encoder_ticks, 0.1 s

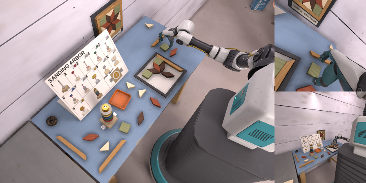R joints 7 36 91 23 -62 23, 481 -477 51, 0 1 -100, 94 -34 0, 61, tips 15 9 124, 24 85 125, 7 85 125, -10 40 66, -22 39 60. Torso joints 390. Base. Camera 270 436 1051, 19 -44 -88, -90 -44 3
2130,2461,3081,2306,1341,2312,61,15,9,124,24,85,125,7,85,125,-10,40,66,-22,39,60,390,0,0,2048

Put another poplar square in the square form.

2130,2459,3076,2305,1346,2311,61,15,9,124,24,84,125,7,85,125,-10,40,65,-22,39,60,390,0,0,2048
